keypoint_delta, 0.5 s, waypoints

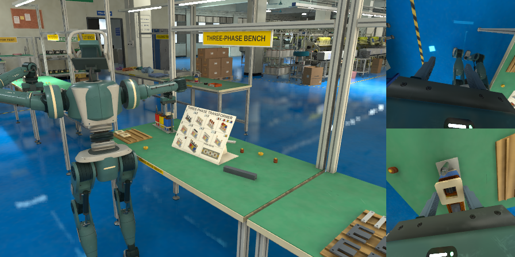R -190 555 2158, 0 100 0, -85 0 -53, 58. L -953 382 1728, 0 100 0, 86 0 51, 71. Base. Camera 1506, 0 30 95, 100 0 0

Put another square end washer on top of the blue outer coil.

R500524500495500497505500504 L500500500 B500500500
